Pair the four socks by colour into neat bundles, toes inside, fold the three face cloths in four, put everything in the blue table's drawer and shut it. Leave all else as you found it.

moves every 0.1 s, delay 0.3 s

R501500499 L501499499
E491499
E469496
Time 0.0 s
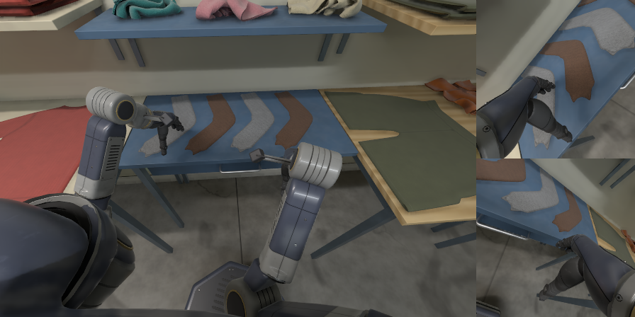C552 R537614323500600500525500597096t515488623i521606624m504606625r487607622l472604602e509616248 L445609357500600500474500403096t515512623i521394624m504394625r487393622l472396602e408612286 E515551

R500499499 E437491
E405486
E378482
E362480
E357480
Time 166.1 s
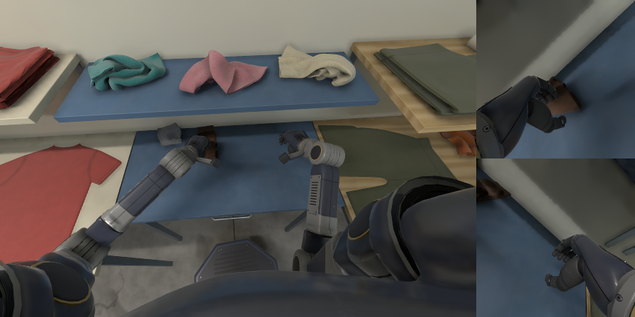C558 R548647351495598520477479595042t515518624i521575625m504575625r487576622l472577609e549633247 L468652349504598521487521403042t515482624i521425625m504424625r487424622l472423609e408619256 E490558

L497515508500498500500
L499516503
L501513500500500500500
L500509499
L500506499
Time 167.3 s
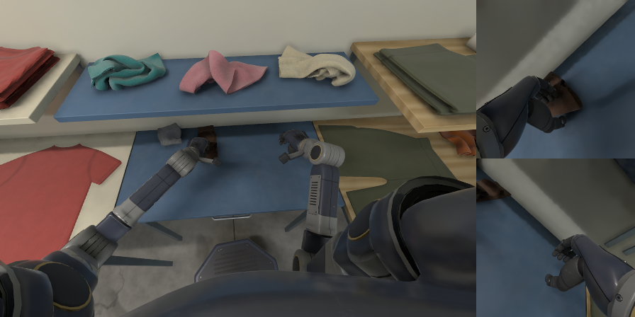C558 R548647351495598520477479595042t515518624i521575625m504575625r487576622l472577609e549633247 L466662355502598521489521403042t515482624i521425626m504425625r487424621l472423609e411621258 E490558

Li501500501m500499501
L500503499
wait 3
Li500499499m499499500
hold
hold
Li500499500m500498501
hold
Lm500499501r500501500l500501500
Lt500495500i500504500m500505500r500505500l500505500
L500502501
L500502502m500505500r500505500l500505500
L500503501t500496500i500504500m500505500r500505500l500505500
L500502501t500496500r500505500l500505500
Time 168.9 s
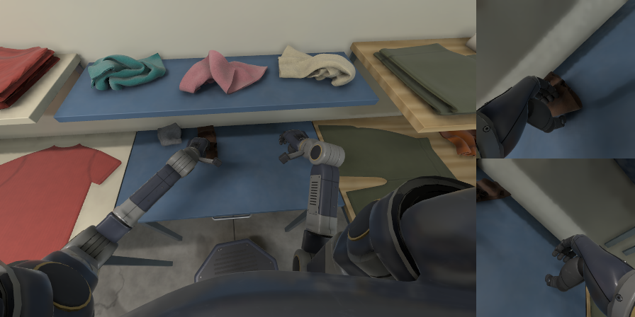C558 R548647351495598520477479595042t515518624i521575625m504575625r487576622l472577609e549633247 L466662355502598521489521403038t515480624i521426625m504427625r487427621l472425609e411621258 E490558

L500502501i500503500m500504500r500505500l501505500
L500503501t500496500i500503500m500504500r500505500l501505500
L500502501t500496500i500503501m500504501r500505500l500505500
L500501501t500495500i500503501m500504501r500505500l500505500
L500502501t499495500i500504500m500504500r500505500l500505500
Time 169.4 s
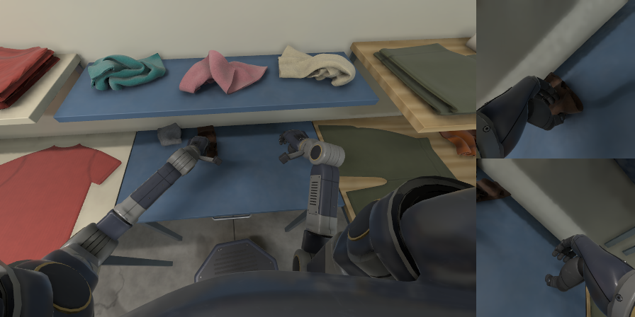C558 R548647351495598520477479595042t515518624i521575625m504575625r487576622l472577609e549633247 L466662356502598521489521403028t515475624i521431625m504433625r487434621l472433609e411620259 E490558

L500503501t499495500i500506500m500505500r500505500l500505500
L500503502t499495500m500505500r500505500l500505500
L499502502t500494500i500505500m500505500r500505500l500505500
L499503501t500494500i500506500m500505500r500505500l500505500
L499503500t500493499i500506500m500505500r500505500l500505500
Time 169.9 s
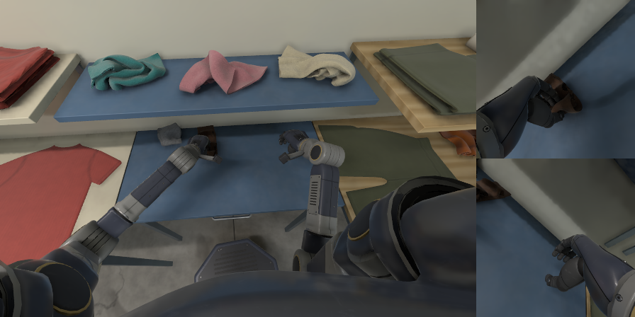C558 R548647351495598520477479595042t515518624i521575625m504575625r487576622l472577609e549633247 L466661358502598521489521403017t515470625i521437626m504438625r487441622l472441609e412620261 E490558

Lt500492499i500507499m500505500r500506500l500505500
Lt499496499i500508499m500506500r500506500l500505500
Li500508499m500506500r500505500
L500503499i500503499m500507499
Lt501484496i499507497m501504498l501500500
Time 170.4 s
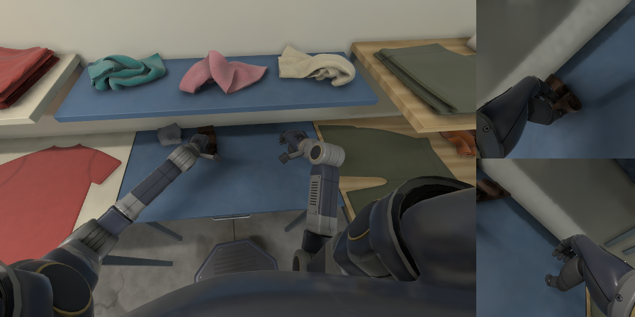C558 R548647351495598520477479595042t515518624i521575625m504575625r487576622l472577609e548633247 L466661358502598521489521403008t515466625i521442626m504444626r487449622l472449609e411619262 E490558

Lt503469489i499514494m501507496
L499503499t505458479i498521490m501510494
Lt505458477i498523489m501510494
Lt505460478
hold
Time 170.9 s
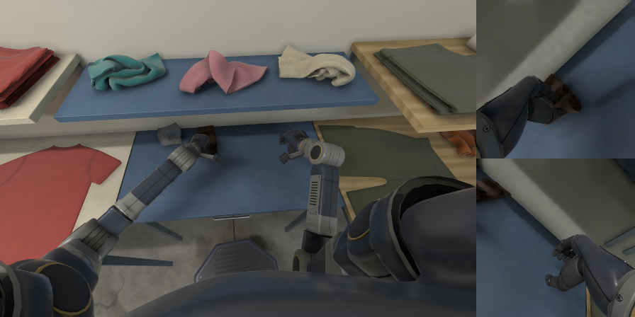C558 R548647351495598520477479595042t515518624i521575625m504575625r487576622l472577609e549633247 L466661358502598521489521403002t516463625i522445626m504448625r487452622l473451609e412619262 E490558

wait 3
L499502498
L500502496
L500501492499499500500
L500498489499498500500
L501496487
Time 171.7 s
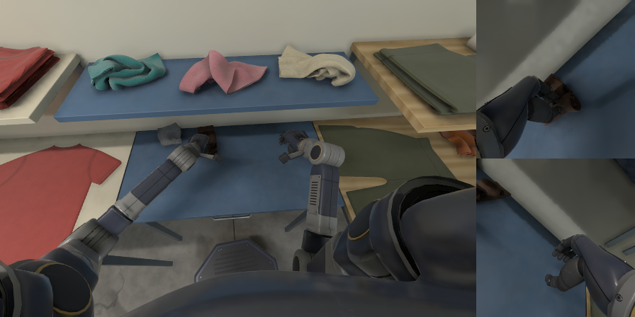C558 R548647351495598520477479595042t515518624i521575625m504575625r487576622l472577609e549633247 L466661358502598521489521403000t516460624i521444626m505447625r487452622l473451609e411619261 E490558

L502494486500498500500
L502492486500497500500
L501491487499496500500i498525488m500512494
L501490489499496500500
L501488493500495500500
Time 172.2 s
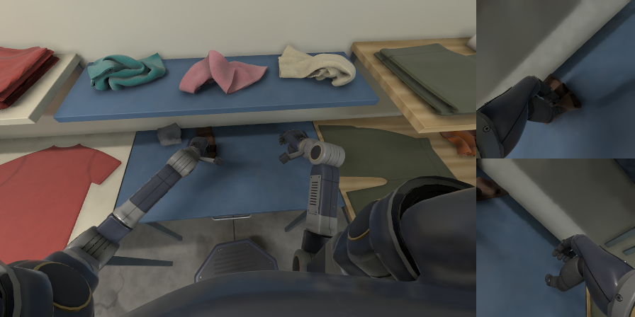C558 R548647351495598520477479595042t515518624i521575625m504575625r487576622l472577609e549633247 L467659353501598521492521402000t516460624i521444626m505447625r487452622l473451609e413622256 E490558

L501488500500494500500t505462478
L500489507499493500500
L498492511498493500500e500493521
L498495513498494500500
L498496514499494500500
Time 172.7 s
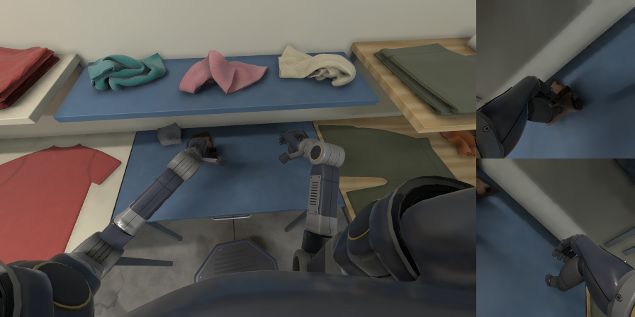C558 R548647351495598520477479595042t515518624i521575625m504575625r487576622l472577609e549633247 L467654349500598520501520402000t515460624i521444626m502448625r487453622l473451609e415624255 E490558

L498497514499494500500
L498498513498495500500
L498499514498495500500
L498501514498495499500
L498502513497495499500
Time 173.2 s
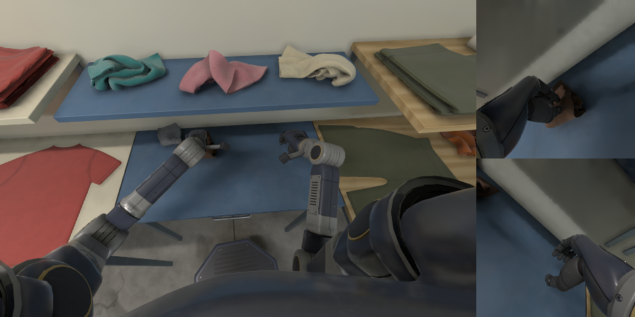C558 R548647351495598520477479595042t515518624i521575625m504575625r487576622l472577609e549633247 L466651356498599516513517402000t515460624i521444626m502448625r487453622l473451609e417620266 E490558

L497504513496495499500
L497506513496496499500
L497507512495496499500
L498508511494495499500
L498508509494496498500
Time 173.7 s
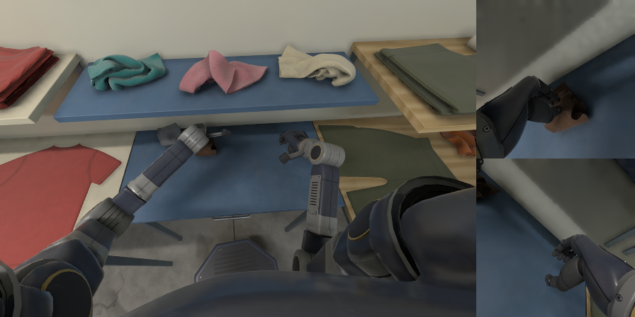C558 R548647351495598520477479595042t515518624i521575625m504575625r487576622l472577609e549633247 L465652364498599510522510403000t515460624i521444626m502448625r487453622l473451609e419616275 E490558

L498507507494497498500
L498506504495498498500
L500504502497499499500
L500502500499499500500
L500500499
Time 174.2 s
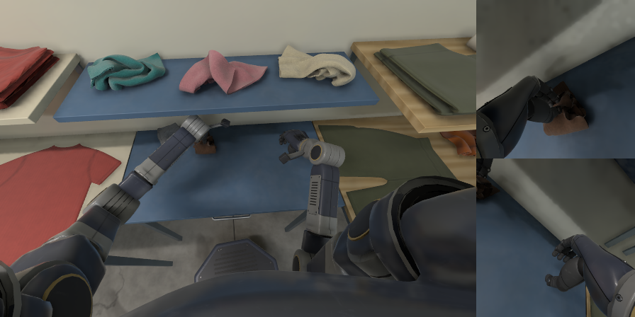C558 R548647351495598520477479595042t515518624i521575625m504575625r487576622l472577609e548633247 L464657370500600499530499405000t515460624i521444626m502448625r487453622l473451609e423612282 E490558

hold
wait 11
L500500500502500500500t505462479i498525489
L500499500505500501500t504470485i498519492m502507496r500497500l499497500e497501498
L500499501505500502500t502492495i499504497m501495499r500490500l498488501
L499499502505500501500t501512500i502490499m501488500r499478502l499483500
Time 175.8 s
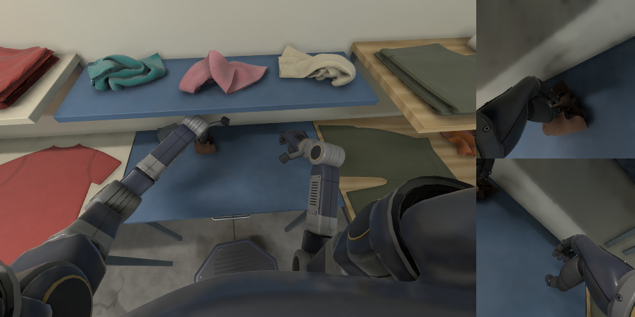C558 R548647351495598520477479595042t515518624i521575625m504575625r487576622l472577609e548633247 L464658370501600496531496405000t515460624i521444626m502448625r487453622l473451609e424611284 E490558

L499499502505500501500t501516501i503486500m501487500r500485500l500486500
L499499502505500502500t500518501i502488499m501486500r501492499
L499498503506500502500t500514500i501494499m501493500r501496498l501494499
L499498503506500502500t500509500i500500499
L499499503505500502500m500501500r500497500
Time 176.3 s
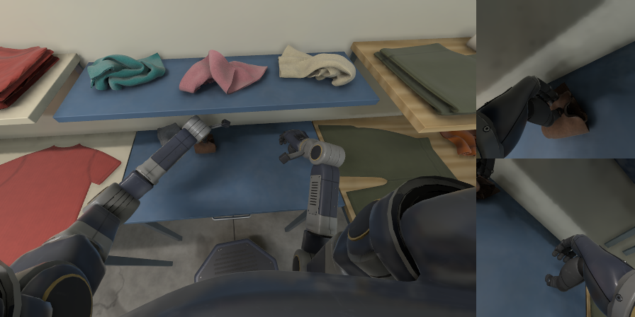C558 R548647351495598520477479595042t515518624i521575625m504575625r487576622l472577609e548633247 L463657372499600504531505405015t515467624i521436626m503438625r487435623l471435610e423612282 E490558

L498499504505500501500i500501501
L498499505505500501500t501500501
L498499505505500502500t501498500
L498499506505500502500t501497500m500500501
L497498507505500501500t501496500
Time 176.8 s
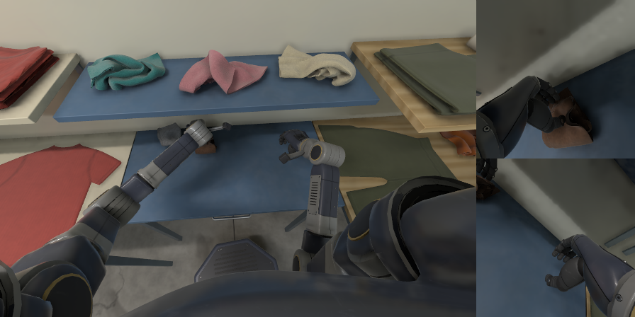C558 R548647351495598520477479595042t515518624i521575625m504575625r487576622l472577609e548633247 L463657374496599513530514406034t515480624i521431625m504431625r488431621l472430609e422613280 E490558

L497498508506500501500t500496500
L497499507505500502500t500496500
L499499504503500501500t500497500
Lt500497500
hold
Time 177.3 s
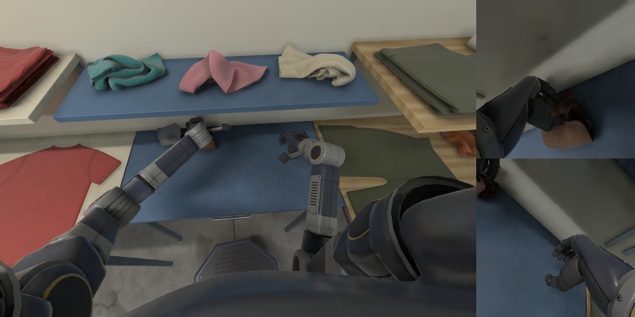C558 R548647351495598520477479595042t515518624i521575625m504575625r487576622l472577609e548633247 L461656379493597524530525408031t515477624i521431626m504432626r488431622l472429609e423614280 E490558

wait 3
L499500499
Lt499500500
L499499500
Lt499501500
hold
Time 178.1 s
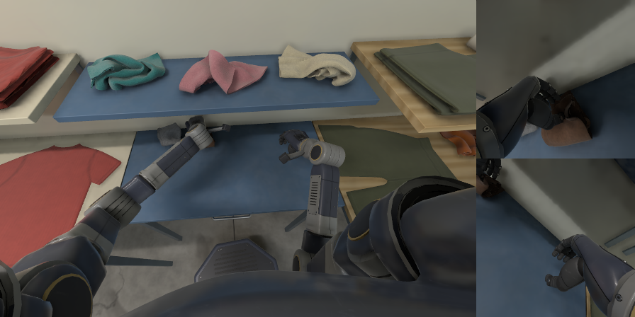C558 R548647351495598520477479595042t515518624i521575625m504575625r487576622l472577609e548633247 L460656380492596526530527409027t515474624i521431626m504432626r488431622l472429609e423614280 E490558

Lt500501500
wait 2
L500495498502500501500
L500490497503500501500
L500484496504500501500
L500480493504500502500e494499498
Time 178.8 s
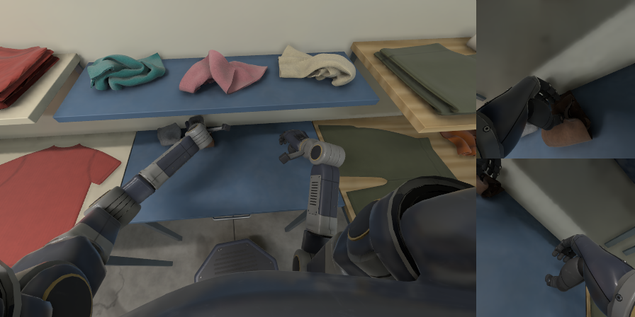C558 R548647351495598520477479595042t515518624i521575625m504575625r487576622l472577609e548633247 L460656380492596527530528409028t515475624i521431626m504432626r488431622l472429609e423614280 E490558

L498482486502502501500e490501492
L495486479500504500500e487505484
L491490471498506500500e484509475
L487492464497508500500e481511467
L485493459496510499500e481511460
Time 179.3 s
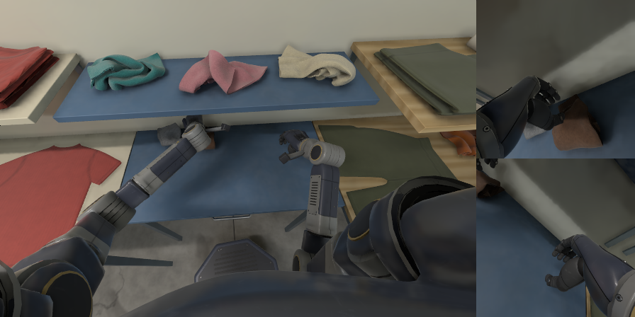C558 R548647351495598520477479595042t515518624i521575625m504575625r487576622l472577609e548633247 L460647376490594532527533410028t515475624i521431626m504432626r488431622l472429609e420614277 E490558

L485494457496511499500e483509457
L485494458496510499500e485506458
L486494460496509500500e486502461
L488494462497508500500e486499465
L488493464497508500500e485495467
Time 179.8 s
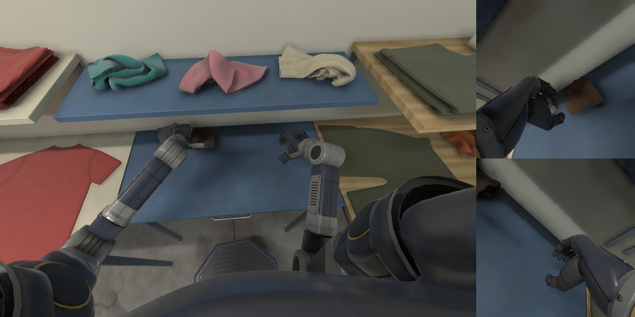C558 R548647351495598520477479595042t515518624i521575625m504575625r487576622l472577609e549633247 L453643355496596528511528405028t515475624i521431626m504432626r488431622l472429609e411620258 E490558

L487493465497507500500e483490468
L487493465497507500500e480486469
L487494464496507500500
L487494464496507500500
L487494464497507501500
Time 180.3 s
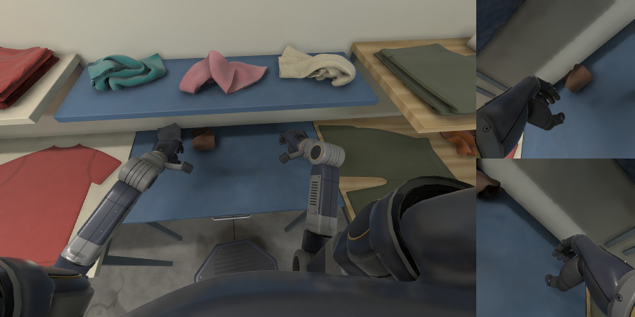C558 R548647351495598520477479595042t515518624i521575625m504575625r487576622l472577609e549633247 L446639335500597524497524403028t515475624i521431626m504432626r488431622l472429609e403619237 E490558

L487494464497506501500
L488495467498505500500e482466467
L490496472498505500500e478458474
L493497480e481462484
L496498488499502500500e488474492
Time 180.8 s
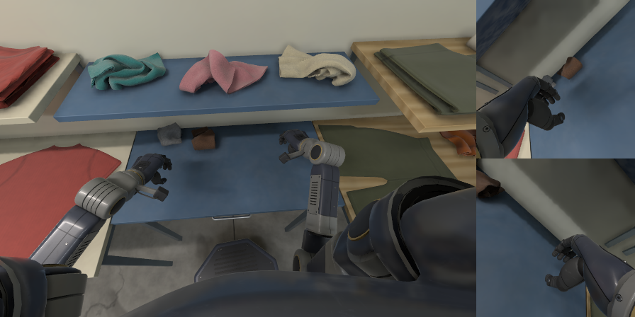C558 R548647351495598520477479595042t515518624i521575625m504575625r487576622l472577609e549633247 L439636318502598520486520403028t515475624i521431626m504432626r488431622l472429609e393607218 E490558

L498499494e494487496
hold
hold
hold
hold
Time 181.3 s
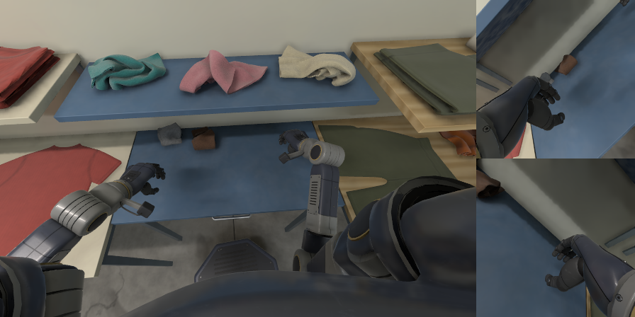C558 R548647351495598520477479595042t515518624i521575625m504575625r487576622l472577609e549633247 L436635308503598518481518403028t515475624i521431626m504432626r488431622l472429609e385591209 E490558

R498496493501499501500
R493491486501496501500
R487485475502493501500
R482479466503491501500e475495479
R480476460503489501500
R479475459503488502500
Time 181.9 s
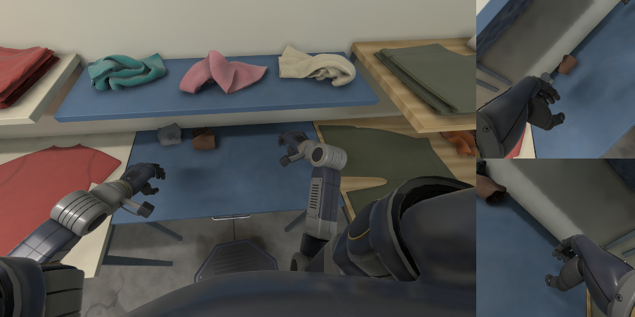C558 R546644347494597522473478594042t515518624i521575625m504575625r487576622l472577609e547633245 L436635308503598517481518403028t515475624i521431626m504432626r488431622l472429609e385591209 E490558

R479475460503488502500
R481477463502489502500
R486483472501492502500
R491490482501495501500
R496495491
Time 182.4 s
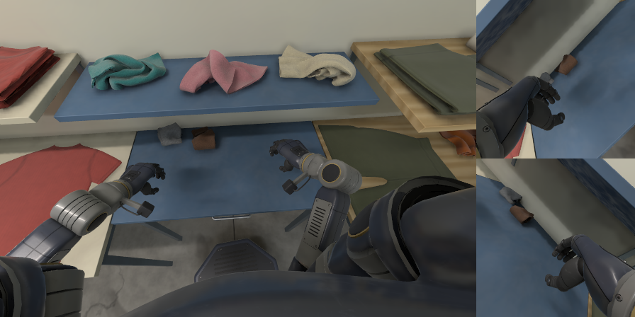C558 R535631326487596526455471584042t515518624i521575625m504575625r487576622l472577609e533628232 L436635309503598517481518403028t515475624i521431626m504432626r488431622l472429609e385591209 E490558

hold
hold
hold
L501499499
R501496499e498495502 L501495499e500495500
